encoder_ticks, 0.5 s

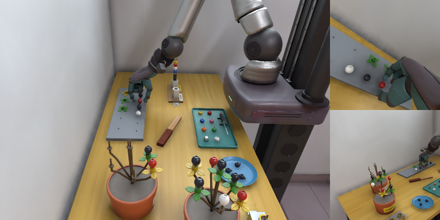R joints 48 39 42 131 -143 25 124, 461 -47 32, 0 0 -100, 100 -9 0, 15, tips 15 26 124, 15 68 125, 6 43 74, -10 40 66, -22 39 59. Torso joints 654. Camera 382 782 522, -2 -84 -54, -100 0 3
2595,2493,2522,3537,418,2330,3460,15,15,26,124,15,68,125,6,43,74,-10,40,66,-22,39,59,654

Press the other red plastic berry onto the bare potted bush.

2594,2493,2522,3536,418,2330,3460,6,15,31,124,15,60,125,6,44,73,-10,40,65,-21,39,59,654
